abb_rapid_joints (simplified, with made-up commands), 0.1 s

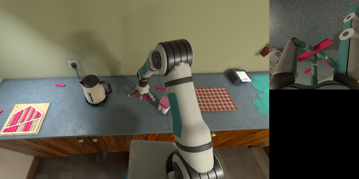R joints -18 49 101 0 30 27, 569 166 58, 1 0 -100, 99 -16 1, 17, tips 0 -17 133, 110 -36 132, 10 14 132, -10 14 132, -110 -35 132. Torso joints 868. Base. Camera 16 193 905, 58 3 -81, 6 -100 0
MoveAbsJ [-17.9,48.7,100.6,0.3,30.0,26.7], v10, fine, tool0;
g_MoveTo 17.5;
Set_thumb [0.0,-16.8,132.6];
Set_index [109.7,-36.0,132.1];
Set_middle [9.8,13.6,132.3];
Set_ring [-9.6,13.5,132.3];
Set_little [-109.5,-35.2,132.4];
Set_torso [868.3];
Set_base [0.0,0.0,0.0];

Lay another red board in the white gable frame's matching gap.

MoveAbsJ [-23.8,45.6,107.6,0.3,26.7,47.8], v400, fine, tool0;
g_MoveTo 16.1;
Set_thumb [0.0,-15.3,132.2];
Set_index [110.4,-35.7,131.5];
Set_middle [10.0,13.0,132.4];
Set_ring [-9.5,12.5,132.3];
Set_little [-110.2,-35.9,131.3];
Set_base [0.0,0.1,0.0];
